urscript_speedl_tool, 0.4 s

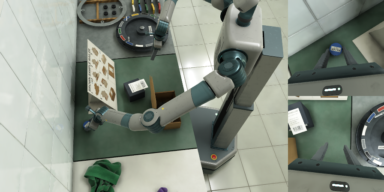R 55 1433 1243, -21 98 1, 5 0 100, 67. L -358 1559 764, -49 86 16, 31 0 95, 55. Base. Camera 2399, 0 85 53, 100 0 0

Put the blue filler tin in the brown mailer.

speedl(in_tool([0.000, 0.000, 0.000, 0.00, 0.00, 0.00]), a=5) # right
rq_move(121) # right
speedl(in_tool([0.022, 0.002, -0.039, 0.00, 0.00, 0.00]), a=5) # left
rq_move(166) # left
set_base([0.000, 0.000, 0.000])
